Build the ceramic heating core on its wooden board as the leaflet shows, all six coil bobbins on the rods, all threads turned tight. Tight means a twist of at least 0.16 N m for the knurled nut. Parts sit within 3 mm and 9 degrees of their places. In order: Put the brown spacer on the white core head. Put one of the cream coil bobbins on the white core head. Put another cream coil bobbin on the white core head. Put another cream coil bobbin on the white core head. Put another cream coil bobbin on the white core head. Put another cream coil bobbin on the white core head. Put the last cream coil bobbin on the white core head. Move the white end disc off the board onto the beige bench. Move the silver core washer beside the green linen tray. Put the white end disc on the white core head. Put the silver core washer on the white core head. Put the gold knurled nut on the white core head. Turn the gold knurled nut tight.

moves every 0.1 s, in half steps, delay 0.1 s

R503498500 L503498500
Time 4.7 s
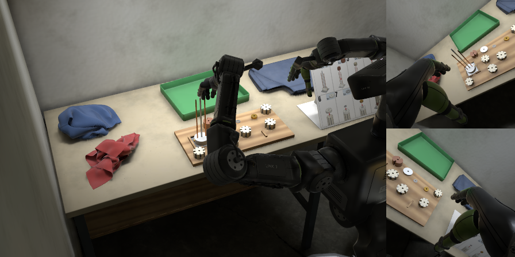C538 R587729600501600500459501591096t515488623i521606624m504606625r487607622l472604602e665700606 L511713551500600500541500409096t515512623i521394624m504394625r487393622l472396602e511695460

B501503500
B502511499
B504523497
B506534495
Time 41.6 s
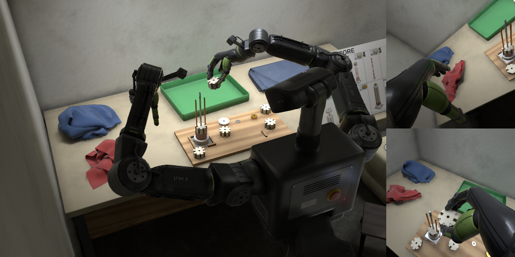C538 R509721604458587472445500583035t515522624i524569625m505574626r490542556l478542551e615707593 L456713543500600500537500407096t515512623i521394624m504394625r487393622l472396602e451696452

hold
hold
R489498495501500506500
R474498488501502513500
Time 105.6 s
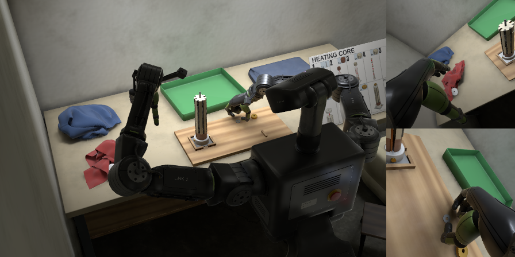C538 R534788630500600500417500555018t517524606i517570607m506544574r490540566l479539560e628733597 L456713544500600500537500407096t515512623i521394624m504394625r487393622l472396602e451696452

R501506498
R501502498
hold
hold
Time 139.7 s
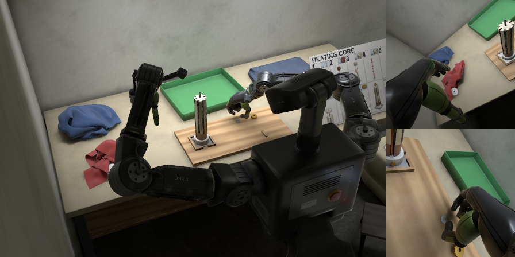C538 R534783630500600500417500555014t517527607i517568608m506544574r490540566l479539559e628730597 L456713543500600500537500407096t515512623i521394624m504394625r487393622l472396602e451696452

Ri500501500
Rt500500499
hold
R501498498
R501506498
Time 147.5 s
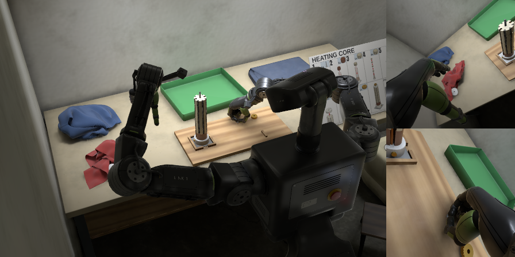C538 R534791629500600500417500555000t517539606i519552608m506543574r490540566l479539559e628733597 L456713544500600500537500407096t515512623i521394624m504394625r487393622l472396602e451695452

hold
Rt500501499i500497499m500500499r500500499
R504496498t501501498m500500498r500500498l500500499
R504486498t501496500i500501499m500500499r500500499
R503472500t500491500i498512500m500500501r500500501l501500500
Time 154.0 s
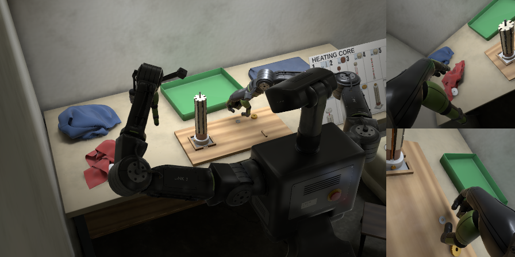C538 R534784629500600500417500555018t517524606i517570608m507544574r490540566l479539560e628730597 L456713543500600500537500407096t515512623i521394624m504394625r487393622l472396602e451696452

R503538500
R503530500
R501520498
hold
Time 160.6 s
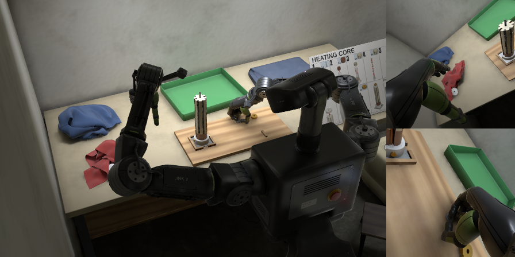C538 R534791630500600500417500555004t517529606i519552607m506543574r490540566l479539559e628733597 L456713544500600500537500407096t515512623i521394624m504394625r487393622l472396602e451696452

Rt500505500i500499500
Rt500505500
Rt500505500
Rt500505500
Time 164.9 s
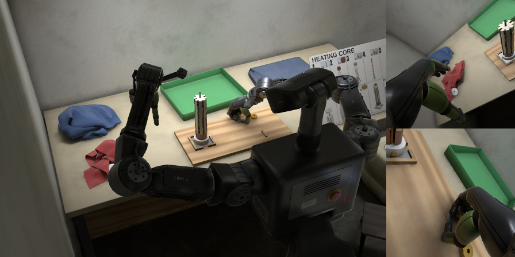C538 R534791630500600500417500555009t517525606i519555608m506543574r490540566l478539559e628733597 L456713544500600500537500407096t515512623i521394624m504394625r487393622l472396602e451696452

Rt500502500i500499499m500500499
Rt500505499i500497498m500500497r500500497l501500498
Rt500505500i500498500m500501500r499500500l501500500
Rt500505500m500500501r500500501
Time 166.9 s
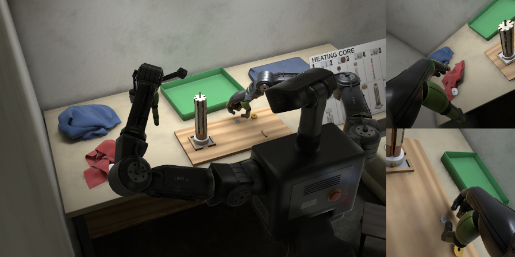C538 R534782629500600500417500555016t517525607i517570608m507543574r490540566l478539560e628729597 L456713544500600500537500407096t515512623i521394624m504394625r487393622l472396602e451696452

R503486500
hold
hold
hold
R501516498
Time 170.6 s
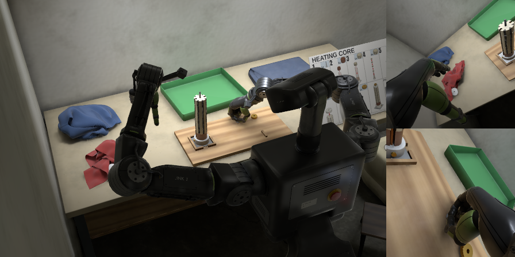C538 R534789630500600500417500555000t517539606i519552607m507543572r490540564l479539558e628732597 L456713544500600500537500407096t515512623i521394624m504394625r487393622l472396602e451696452

R504462498t500489499i498516500r500500502
R503462500t500491501
R503468500t499496500
R503480500
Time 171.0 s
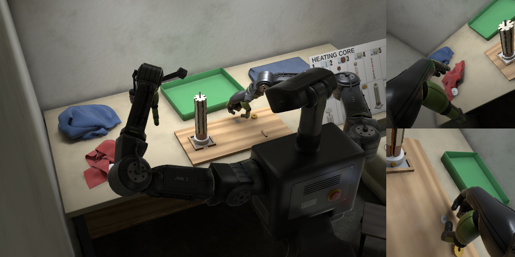C538 R534782629500600500417500555016t517525606i517570608m507543574r490540566l479539559e628729597 L456713543500600500537500407096t515512623i521394624m504394625r487393622l472396602e451696452

R503492500t500499500
hold
hold
R501516498
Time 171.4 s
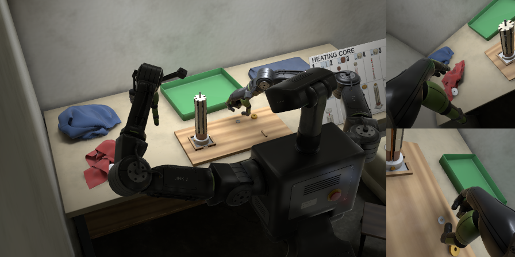C538 R534780630500600500417500555018t517524607i517570608m507543574r490540566l479539559e628728597 L456713544500600500537500407096t515512623i521394624m504394625r487393622l472396602e451696452

R501532498
R503540500
R503536500
R502530497
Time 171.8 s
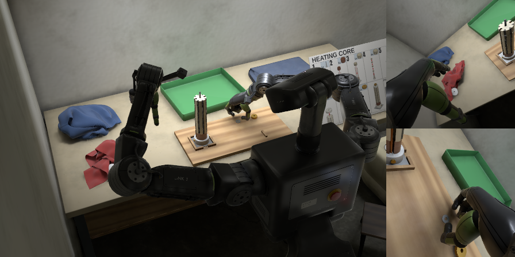C538 R534787630500600500417500555018t517524607i517570608m507543574r490540566l479539559e628731597 L456713544500600500537500407096t515512623i521394624m504394625r487393622l472396602e451696452

R502518497e497502500
R503508500
hold
hold
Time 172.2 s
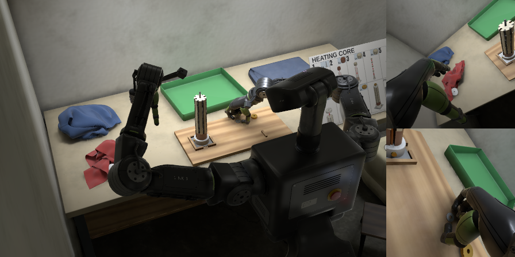C538 R534791629500600500417500555018t517524607i517570608m507543574r490540566l479539559e628733597 L456713543500600500537500407096t515512623i521394624m504394625r487393622l472396602e451696452

hold
Rt500505500i500495500
hold
hold
R501498498i500495500
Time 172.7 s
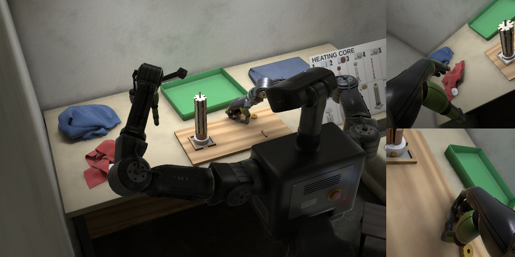C538 R534791629500600500417500555012t517528607i517566608m507543574r490540566l479539559e628733597 L456713544500600500537500407096t515512623i521394624m504394625r487393622l472396602e451696452

Rt500501500i500495500
Rt500502500
Rt501503500i501495500
Rt501504500i501495500
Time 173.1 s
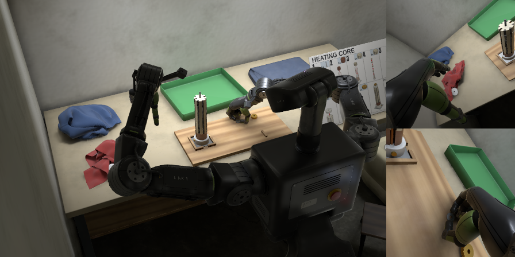C538 R534791629500600500417500555008t517530607i518561608m507543574r490540566l479539559e628733597 L456713544500600500537500407096t515512623i521394624m504394625r487393622l472396602e451696452

Rt500504500i500495500
Rt500503500i501495500
Rt500503500i501495500
Rt500503500i501495500
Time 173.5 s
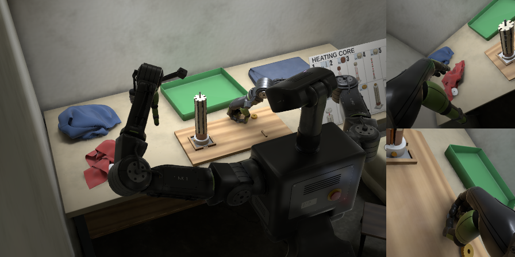C538 R534791629500600500417500555000t518535607i519554608m507543574r490540566l479539559e628733597 L456713544500600500537500407096t515512623i521394624m504394625r487393622l472396602e451696452

Rt500503500
Rt500504500
hold
Rt500505500
Rt500505499
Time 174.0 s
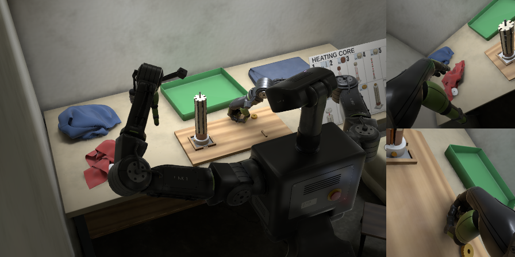C538 R534791629500600500417500555000t518539607i520552608m507543574r490540566l479539559e628733597 L456713544500600500537500407096t515512623i521394624m504394625r487393622l472396602e451696452

Rt500502498i500497498r500500499
Rt501504497i501495497m500500497r500500497l500500498
R503496500t501503497m500500498r500500498
R503484500t500499499i500502499
R503472500t499491500i498512500m500500501r500500501l500500501
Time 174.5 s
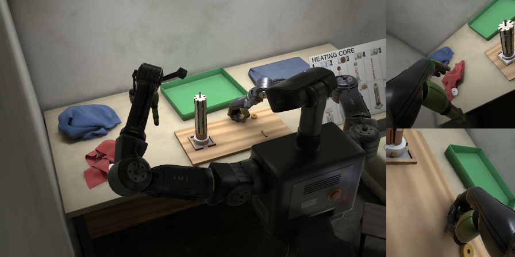C538 R534791629500600500417500555000t518540606i520551607m507543572r490540564l479539558e628733597 L456713544500600500537500407096t515512623i521394624m504394625r487393622l472396602e451696452

R502464497t499485501i498518501m500500502r500500502l500500502
R502462497t499488500i497516501
R503462500t500491501
R503468500t500496500
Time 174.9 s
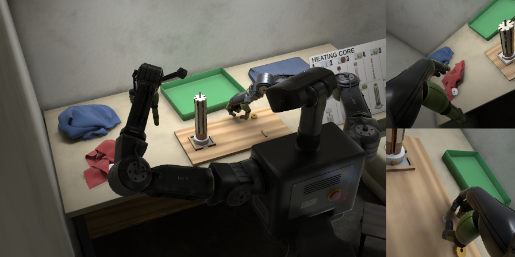C538 R534784629500600500417500555014t517527606i517568608m507543574r490540566l478539559e628729597 L456713543500600500537500407096t515512623i521394624m504394625r487393622l472396602e451696452

R503480500
hold
R503498500
hold
R503500500
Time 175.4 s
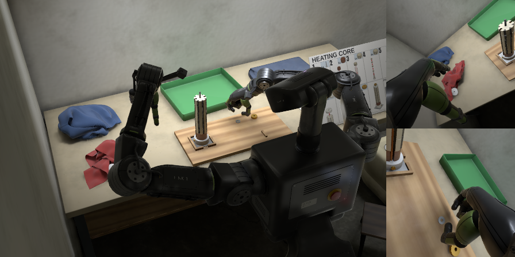C538 R534781629500600500417500555018t517524607i517570608m507543574r490540566l478539559e628728597 L456713544500600500537500407096t515512623i521394624m504394625r487393622l472396602e451696452

R503514500
R503530500
R503538500
R501536498
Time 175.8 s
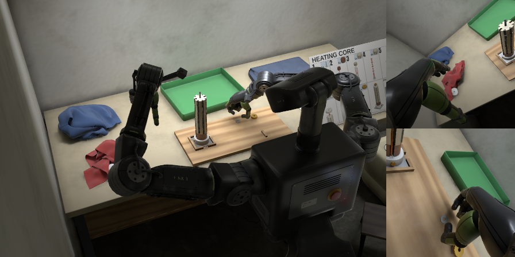C538 R534786630500600500417500555018t517524607i517570608m507543574r490540566l478539559e628731597 L456713544500600500537500407096t515512623i521394624m504394625r487393622l472396602e451696452

R502528497
R504518498
R503508500
hold
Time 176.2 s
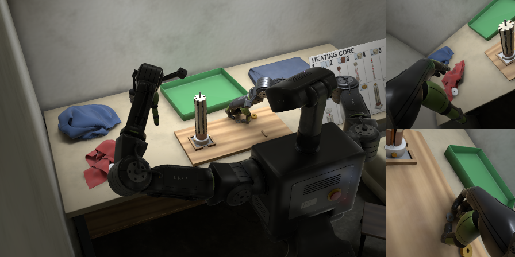C538 R534791629500600500417500555018t517524607i517570608m507543574r490540566l478539559e628734597 L456713544500600500537500407096t515512623i521394624m504394625r487393622l472396602e451696452

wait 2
Rt501505500i501495500
hold
Ri501495500
Ri500495500
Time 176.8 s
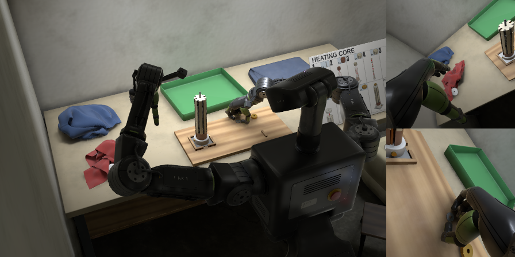C538 R534791629500600500417500555013t517527607i517566608m507543574r490540566l478539559e628734597 L456713544500600500537500407096t515512623i521394624m504394625r487393622l472396602e451696452

Rt500501500i500495500
Rt499497500i500495500
Ri501494500
Ri501494500
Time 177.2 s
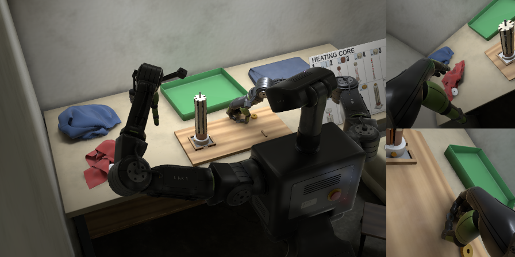C538 R534791630500600500417500555009t518529607i518561608m507543574r490540566l478539559e628734597 L456713544500600500537500407096t515512623i521394624m504394625r487393622l472396602e451696452

Ri501494500
Rt500499500i500494500
Rt500502499i500499499
Rt501505499i501497498m500500498r500501498l500500499
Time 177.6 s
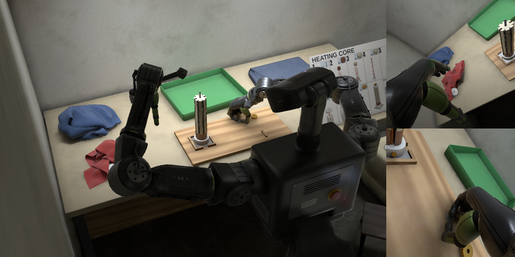C538 R534791630500600500417500555008t517526607i519553609m507543574r490540566l478539559e628734597 L456713544500600500537500407096t515512623i521394624m504394625r487393622l472396602e451696452

Rt501505500i501498499m499500501r499500500l501500500
Rt500504500i500498500
Rt500505501r500500501l500500501
Rt500505500
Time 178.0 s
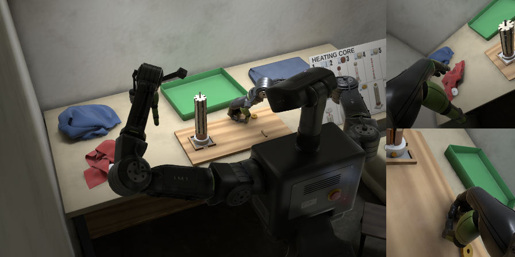C538 R534791629500600500417500555001t517531606i519551607m506543574r490540566l479539559e628734597 L456713544500600500537500407096t515512623i521394624m504394625r487393622l472396602e451696452

Rt500505500
Rt500505499
Rt500505500
Rt500505500
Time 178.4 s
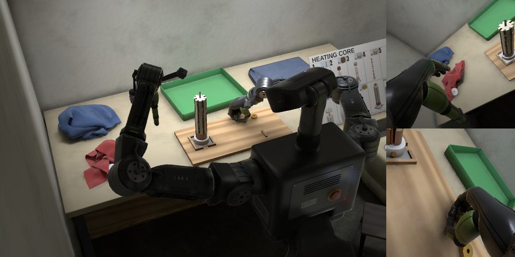C538 R534791630500600500417500555000t517537606i519551608m506543574r490540566l478539560e628734597 L456713544500600500537500407096t515512623i521394624m504394625r487393622l472396602e451696452

Rt500504500
Rt500500499
Rt501502498i501497498m500500498r500500498l501500498
R503492500t500500499i500499499e503488500
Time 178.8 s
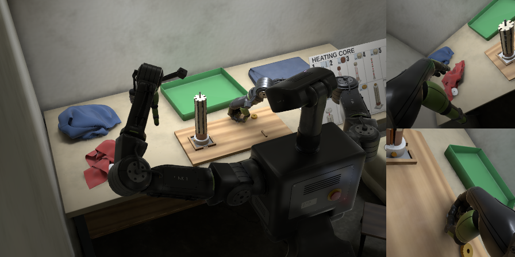C538 R534791630500600500417500555000t517539606i519552608m506543574r490540566l478539560e628734597 L456713544500600500537500407096t515512623i521394624m504394625r487393622l472396602e451696452

R503480500t500495501i499507500m500500499r500500499l500500499
R501466498t500488501i498516500m500500501r500500501l500500501
R502462497t499487500i498517500r500500502
R503462500t499490500
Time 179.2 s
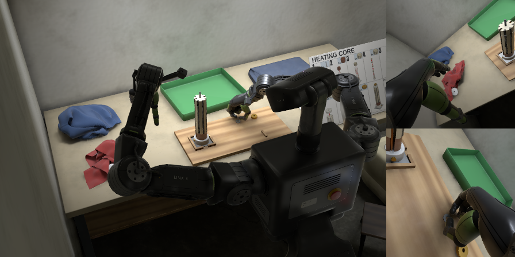C538 R534786629500600500417500555005t517532607i518561607m506543574r490540565l479539559e628731597 L456713544500600500537500407096t515512623i521394624m504394625r487393622l472396602e451695452

R503466500t500493501
R503474500t500497500
Ri500501500
hold
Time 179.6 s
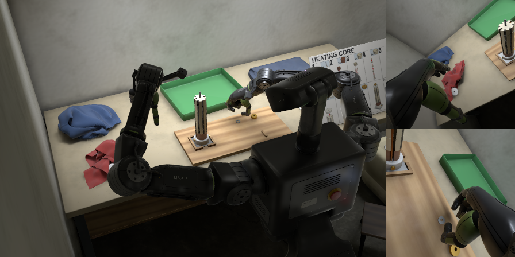C538 R534780629500600500417500555018t517524607i517570607m506543574r490540566l479539559e628728597 L456713544500600500537500407096t515512623i521394624m504394625r487393622l472396602e451695452

hold
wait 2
R503514500
R501532498
R502540497
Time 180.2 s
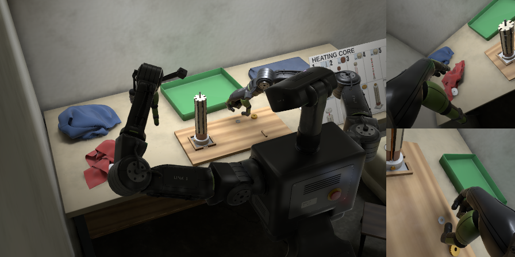C538 R534783630500600500417500555018t517524607i517570607m506543574r490540566l479539559e628730597 L456713543500600500537500407096t515512623i521394624m504394625r487393622l472396602e451695452

R502538497
R503528500
R503518500
hold
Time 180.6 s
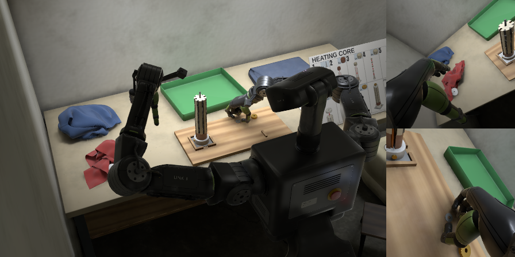C538 R534790629500600500417500555018t517524607i517570607m506543574r490540566l479539559e628734597 L456713544500600500537500407096t515512623i521394624m504394625r487393622l472396602e451695452

R501500498
hold
hold
Rt500505500i500495500
hold
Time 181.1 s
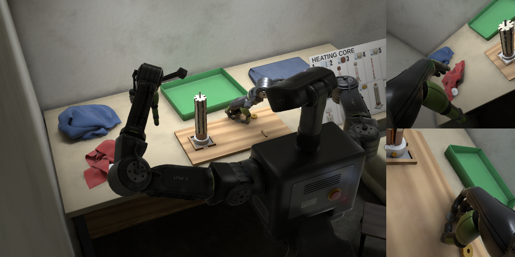C538 R534791629500600500417500555017t517525607i517569607m506543574r490540566l479539559e628734597 L456713544500600500537500407096t515512623i521394624m504394625r487393622l472396602e451695452

hold
Ri501495500
R503498500i501495500
Rt500497500
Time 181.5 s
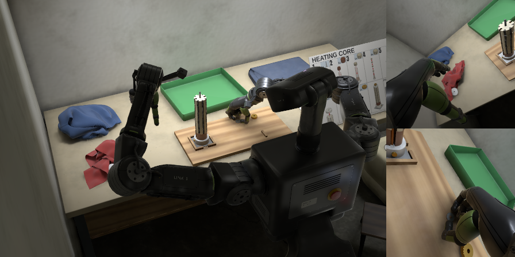C538 R534791629500600500417500555010t517529607i518564608m506543574r490540566l479539559e628734597 L456713544500600500537500407096t515512623i521394624m504394625r487393622l472396602e451695452

Rt500496500i500495500
Ri500495500
Ri500495500
Ri501495500
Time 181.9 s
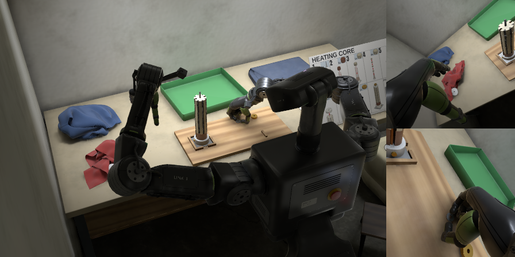C538 R534791629500600500417500555010t517526607i518559608m506543574r490540566l479539559e628734597 L456713544500600500537500407096t515512623i521394624m504394625r487393622l472396602e451695452

Ri501495500
Ri501495500
Rt500502499i500499499
Rt500505499i500498498m500500498r500500498l500500499
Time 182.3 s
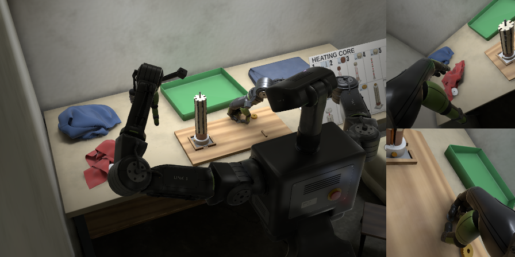C538 R534791629500600500417500555007t517526606i519553608m506543574r490540566l479539559e628734597 L456713544500600500537500407096t515512623i521394624m504394625r487393622l472396602e451695452

Rt501505500i500498500m500500501r499500500l501500500
Rt501504501m500500501
Rt500504501r500500501l500500501
Rt500505500
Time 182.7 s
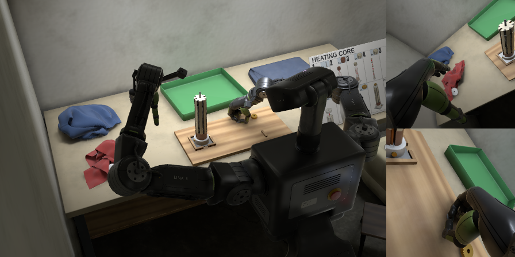C538 R534791629500600500417500555001t518532607i519551608m506543574r490540566l479539559e628734597 L456713544500600500537500407096t515512623i521394624m504394625r487393622l472396602e451695452

Rt500505500
Rt500506500
Rt500505500
Rt500505500
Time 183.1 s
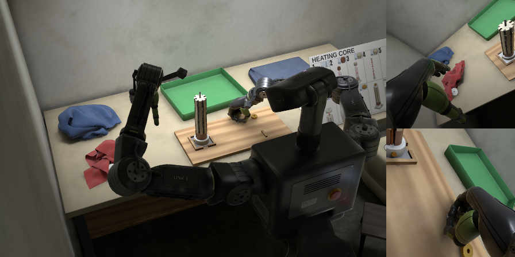C538 R534791629500600500417500555000t518537607i519551608m506543574r490540566l478539560e628734597 L456713544500600500537500407096t515512623i521394624m504394625r487393622l472396602e451695452

Rt500505499
Rt500502498i500498498m500500499
Rt500502498i500497498m500500497r500500497l501500498
R503492500t500500499i500499499m500500498r500500498
R503480500t500494501i499507500r500500499l500500499
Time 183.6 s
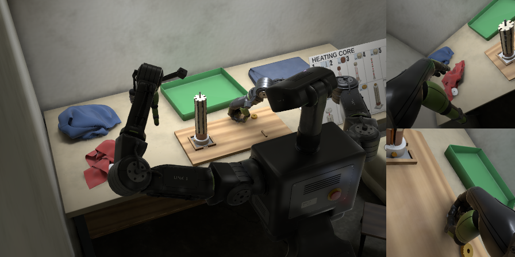C538 R534791629500600500417500555000t517540606i519551608m506543573r490540565l479539559e628734597 L456713544500600500537500407096t515512623i521394624m504394625r487393622l472396602e451695452

R501468498t500488501i498516500m500500502r500500501l500500501e502478501
R501462498t500487500i498517500r500500502
R504462498t500489500
R503464500t500493501i499506500
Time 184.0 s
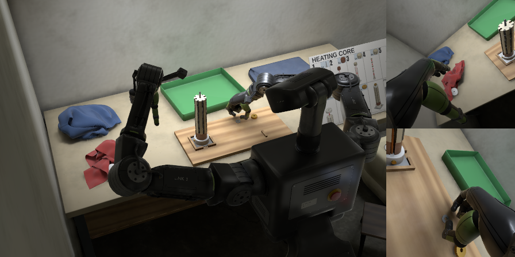C538 R534784629500600500417500555012t517528607i517567608m506543574r490540566l479539559e628730597 L456713543500600500537500407096t515512623i521394624m504394625r487393622l472396602e451696452

R503474500t500497500
R503486500i500501500
hold
R503498500
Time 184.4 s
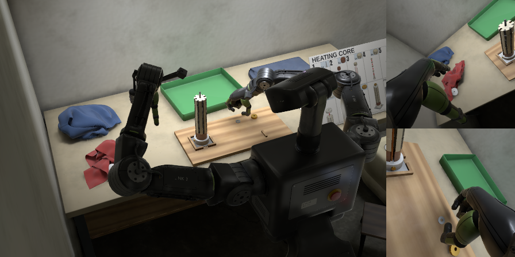C538 R534780629500600500417500555018t517524607i517570608m506543574r490540566l479539559e628728597 L456713544500600500537500407096t515512623i521394624m504394625r487393622l472396602e451696452

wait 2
R501516498
R501532498
R501540498
R501538498
